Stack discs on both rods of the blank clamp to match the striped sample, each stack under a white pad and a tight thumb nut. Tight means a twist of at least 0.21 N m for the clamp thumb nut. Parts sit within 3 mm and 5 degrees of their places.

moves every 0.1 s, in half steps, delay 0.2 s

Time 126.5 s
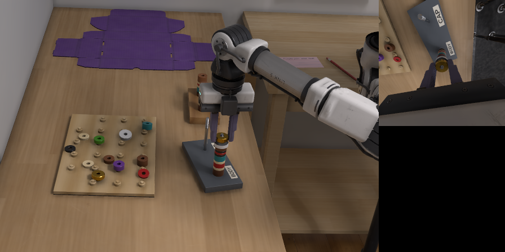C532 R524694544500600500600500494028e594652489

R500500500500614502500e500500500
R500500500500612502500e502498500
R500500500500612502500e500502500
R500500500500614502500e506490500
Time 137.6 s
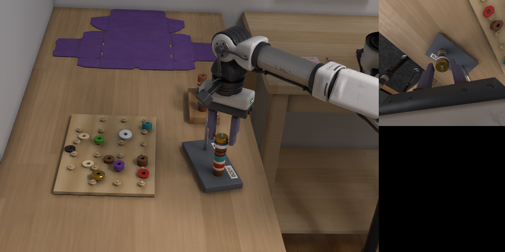C532 R525695544500600500403500523038e598640491

R500498500498394500500e502488504
R500500500500430500500
Re498514494
hold
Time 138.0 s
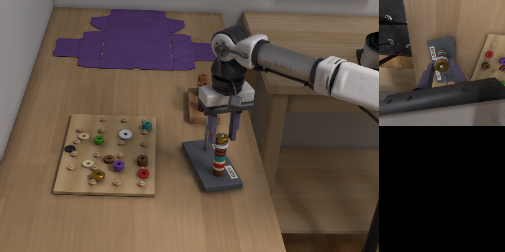C532 R525694544500600499410500457038e599636492

R500500500500500500477
hold
hold
hold
hold
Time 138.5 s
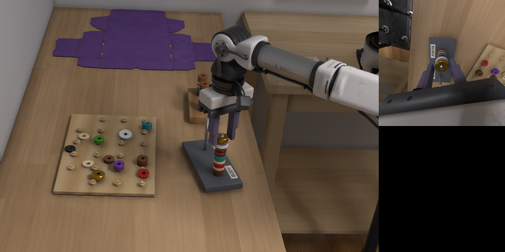C532 R524695544500600500416500446038e598638492

hold
R500500500500508500500
R500500500500542500500
R500500500500582500500
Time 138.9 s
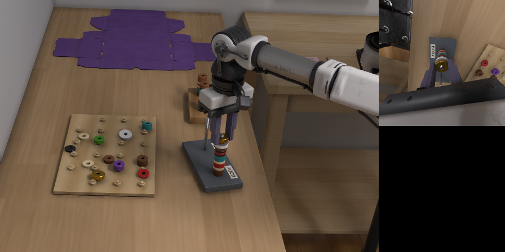C532 R525695544500600500416500446028e598638492

R500500500500606500500
R500500500500610502500
R500500500500610502500e488546490
R500500502500612502500
